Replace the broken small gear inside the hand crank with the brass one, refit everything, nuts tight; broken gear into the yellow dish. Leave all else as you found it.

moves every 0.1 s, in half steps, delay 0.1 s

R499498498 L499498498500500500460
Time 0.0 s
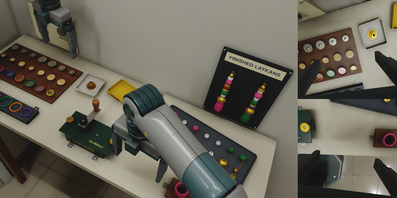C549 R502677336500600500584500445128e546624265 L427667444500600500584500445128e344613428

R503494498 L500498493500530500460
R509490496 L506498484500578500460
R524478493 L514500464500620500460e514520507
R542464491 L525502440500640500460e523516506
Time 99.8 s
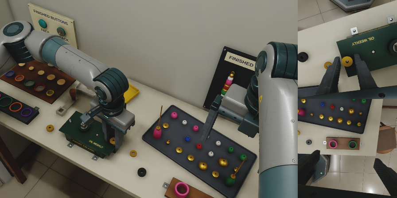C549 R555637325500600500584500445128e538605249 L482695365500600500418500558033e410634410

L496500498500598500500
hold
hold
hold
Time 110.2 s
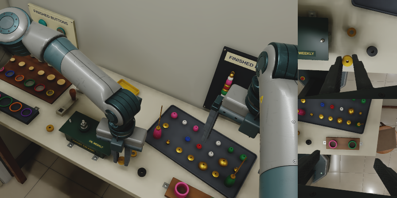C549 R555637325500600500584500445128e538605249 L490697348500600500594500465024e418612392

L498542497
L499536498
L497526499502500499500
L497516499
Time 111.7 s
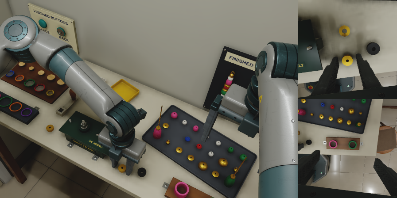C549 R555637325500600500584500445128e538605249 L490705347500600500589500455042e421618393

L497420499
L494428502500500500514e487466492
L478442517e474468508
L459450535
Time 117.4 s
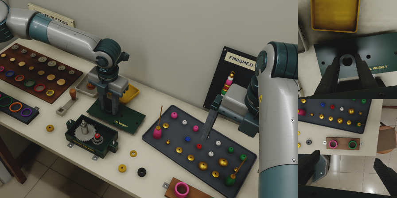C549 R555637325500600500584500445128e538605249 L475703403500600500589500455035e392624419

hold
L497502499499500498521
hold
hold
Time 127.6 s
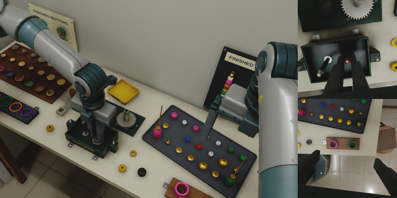C549 R555637325500600500584500445128e538605249 L468699372500600500590500456016e395614413

L497462499
L496456505
L491458530
L483464560
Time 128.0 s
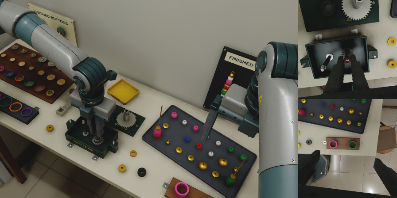C549 R555637325500600500584500445128e538605249 L468693372500600500590500455016e394612413

L476482596e445506533
L470502619
L468530631
L469550622
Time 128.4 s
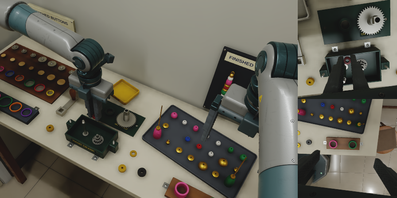C549 R554637325500600500584500445128e538605249 L464691389500600499590500456016e386612418

L477564591
L485564556
L492554524
L496538508e503520505
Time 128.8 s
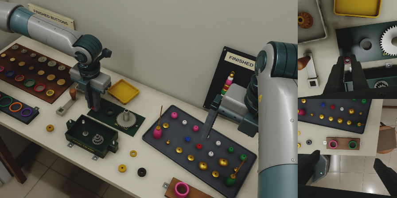C549 R555637325500600500584500445128e538605249 L460701404500600499590500456016e379621424

L498524501
L497514499
hold
L497502499500500500518
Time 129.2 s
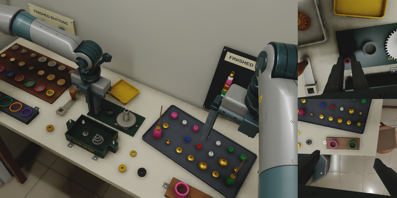C549 R555637325500600500584500445128e538605249 L460706404500600500590500456016e379623425

hold
hold
hold
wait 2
L496488498
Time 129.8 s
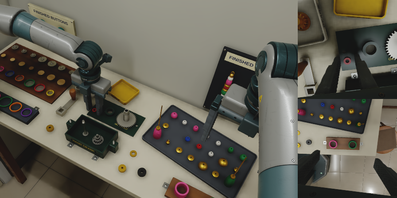C549 R555637325500600500584500445128e538605249 L460706404499600500590500456034e379624425

L496476498
L497462499
L498454497
L502440482
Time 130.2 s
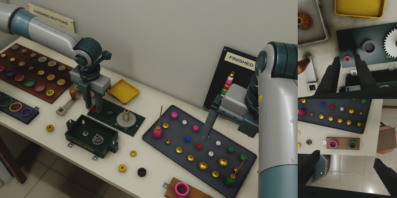C549 R555637325500600500584500445128e538605249 L460703404500600500590500456034e379622424

L507424461
L516412427e526444468
L521412399e540436456
L526422374
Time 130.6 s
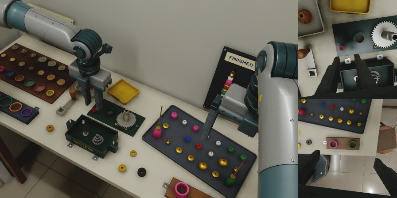C549 R555637325500600500584500445128e538605249 L462689397500600500590500456034e380615421

L526442367
L522478386
L514512418499500498500
L506540455
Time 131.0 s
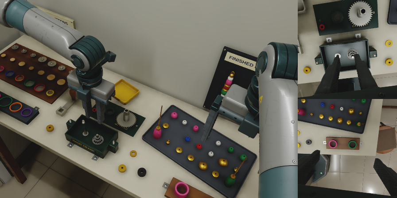C549 R555637324500600500584500445128e538605249 L466681377499600500590501455034e390606412

L499552481
L498552497
L497544499e511522505
L497528499
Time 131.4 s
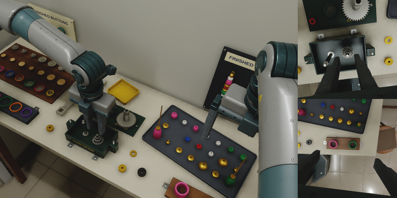C549 R555637325500600500584500445128e538605249 L468690372500600500590500456034e393609412

hold
hold
hold
hold
L497514499
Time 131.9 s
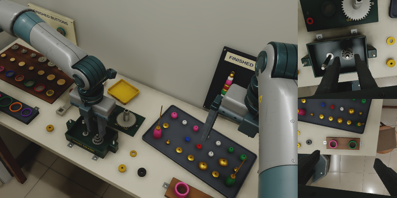C549 R555637325500600500584500445128e538605249 L468692372500600500590500456034e394610412

L497530499
L497544499
L497546499
L497534499
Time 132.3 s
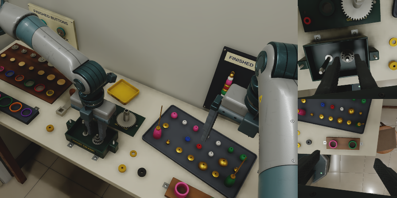C549 R555637325500600500584500445128e538605249 L468698372500600500590500456034e395613413

hold
L499504498
hold
L497500499500500500466
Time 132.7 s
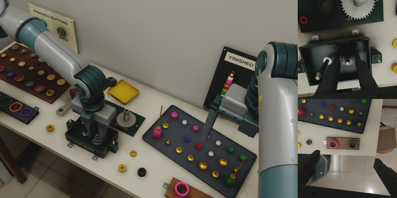C549 R555637325500600500584500445128e538605249 L468701372500600500590500456034e395615414

hold
hold
L497498499
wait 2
L497474499
L497448499
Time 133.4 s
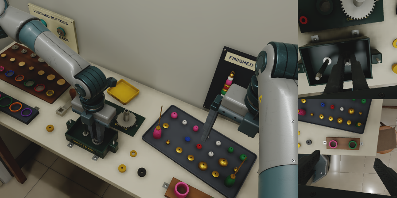C549 R555637325500600500584500445128e538605249 L468701372500600500590500456015e396615414

L497418499
L498406504e487454485
L507424529e487468492
L517452561
